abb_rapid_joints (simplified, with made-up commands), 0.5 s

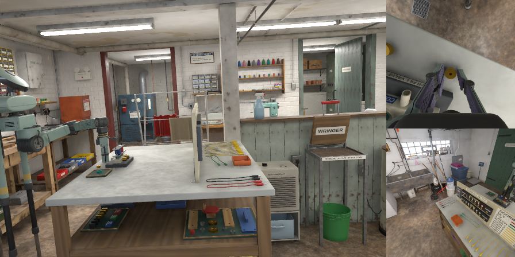R joints -72 97 79 116 79 97 -63, 643 100 885, 0 0 -100, -30 95 0, 30. Torso joints 617. Base. Camera 1144 -1888 1316, 5 99 -13, 100 -6 -6
MoveAbsJ [-72.1,96.8,79.4,116.3,79.2,96.6,-63.1], v10, fine, tool0;
g_MoveTo 29.8;
Set_torso [616.6];
Set_base [0.0,0.0,0.0];

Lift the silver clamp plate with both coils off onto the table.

MoveAbsJ [-72.0,97.5,78.5,115.9,78.2,97.2,-63.1], v10, fine, tool0;
g_MoveTo 55.3;
